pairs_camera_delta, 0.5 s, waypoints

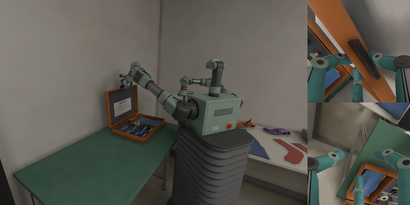R 278 13 1426, -10 95 31, -55 20 -81, 60, tips 0 -37 147, 33 19 147, -33 19 147. L -278 -137 1324, -52 72 46, -73 -65 19, 24, tips 0 24 143, 14 -11 142, -14 -11 143. Base. Camera 622, 4 -96 -28

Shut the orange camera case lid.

R: position x=+1 y=+0 z=-1 rotation rx=+0.0 ry=+0.0 rz=+0.1 thumb thumb_x=+0 thumb_y=+0 thumb_z=+0 index index_x=+0 index_y=+0 index_z=+0 middle middle_x=+0 middle_y=+0 middle_z=+0 | L: position x=+50 y=-4 z=-27 rotation rx=-3.1 ry=+1.7 rz=-6.0 grip=+29 thumb thumb_x=+0 thumb_y=+14 thumb_z=+5 index index_x=+14 index_y=-6 index_z=+5 middle middle_x=-15 middle_y=-5 middle_z=+4 | base forward=+0 left=+0 turn_left=+0.0
